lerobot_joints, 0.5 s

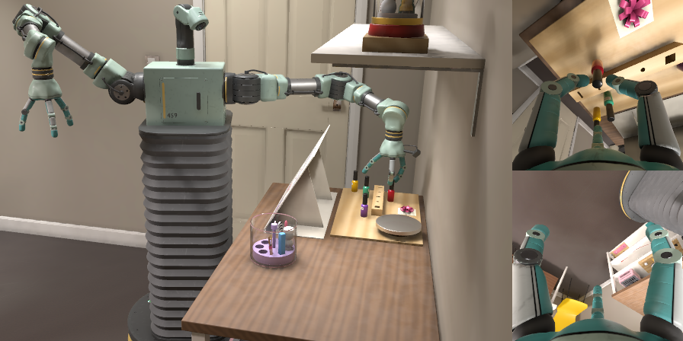R joints -9 129 12 118 -80 88 94, 354 -381 329, 0 0 -100, 0 100 0, 142, tips 0 -82 147, 71 41 147, -71 41 147. L joints 91 114 -104 82 -116 92 -70, 135 732 90, 0 0 -100, 98 -18 0, 83, tips 0 23 147, 19 -12 147, -89 -51 135. Torso joints 374. Base. Camera 1986 242 730, -95 1 -31, 0 100 1
{"right_j1.pos": -8.7, "right_j2.pos": 129.0, "right_j3.pos": 12.0, "right_j4.pos": 117.7, "right_j5.pos": -80.2, "right_j6.pos": 87.8, "right_j7.pos": 94.1, "right_grip.pos": 100, "right_thumb_x.pos": 0.0, "right_thumb_y.pos": -81.8, "right_thumb_z.pos": 146.7, "right_index_x.pos": 70.7, "right_index_y.pos": 40.8, "right_index_z.pos": 146.7, "right_middle_x.pos": -70.7, "right_middle_y.pos": 40.8, "right_middle_z.pos": 146.7, "left_j1.pos": 90.9, "left_j2.pos": 113.9, "left_j3.pos": -103.8, "left_j4.pos": 82.0, "left_j5.pos": -116.0, "left_j6.pos": 92.1, "left_j7.pos": -70.0, "left_grip.pos": 58, "left_thumb_x.pos": 0.0, "left_thumb_y.pos": 22.8, "left_thumb_z.pos": 146.6, "left_index_x.pos": 19.5, "left_index_y.pos": -11.6, "left_index_z.pos": 146.5, "left_middle_x.pos": -88.7, "left_middle_y.pos": -51.0, "left_middle_z.pos": 135.4, "t1.pos": 374.1, "forward.pos": 0.0, "left.pos": 0.0, "turn_left.pos": 0.0}

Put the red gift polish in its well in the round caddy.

{"right_j1.pos": -8.7, "right_j2.pos": 129.0, "right_j3.pos": 12.0, "right_j4.pos": 117.7, "right_j5.pos": -80.2, "right_j6.pos": 87.8, "right_j7.pos": 94.1, "right_grip.pos": 100, "right_thumb_x.pos": 0.0, "right_thumb_y.pos": -81.8, "right_thumb_z.pos": 146.7, "right_index_x.pos": 70.7, "right_index_y.pos": 40.8, "right_index_z.pos": 146.8, "right_middle_x.pos": -70.7, "right_middle_y.pos": 40.8, "right_middle_z.pos": 146.8, "left_j1.pos": 91.0, "left_j2.pos": 113.9, "left_j3.pos": -103.8, "left_j4.pos": 82.0, "left_j5.pos": -115.9, "left_j6.pos": 92.0, "left_j7.pos": -70.0, "left_grip.pos": 51, "left_thumb_x.pos": 0.0, "left_thumb_y.pos": 15.9, "left_thumb_z.pos": 146.6, "left_index_x.pos": 13.5, "left_index_y.pos": -7.6, "left_index_z.pos": 146.5, "left_middle_x.pos": -88.2, "left_middle_y.pos": -50.7, "left_middle_z.pos": 135.6, "t1.pos": 374.1, "forward.pos": 0.0, "left.pos": 0.0, "turn_left.pos": 0.0}
